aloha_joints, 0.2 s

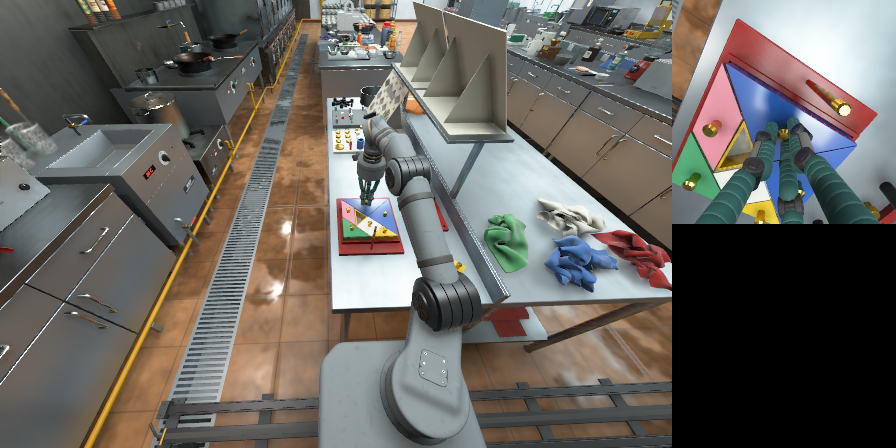R joints 24 -34 57 41 -30 98 85, 690 22 889, 0 0 -100, 96 -26 0, 15. Torso joints 680. Base. Camera 18 166 1512, 66 -2 -75, -3 -100 0
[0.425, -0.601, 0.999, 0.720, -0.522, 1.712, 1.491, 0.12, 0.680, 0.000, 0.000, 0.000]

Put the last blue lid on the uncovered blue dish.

[0.421, -0.596, 1.000, 0.718, -0.524, 1.717, 1.488, 0.06, 0.680, 0.000, 0.000, 0.000]
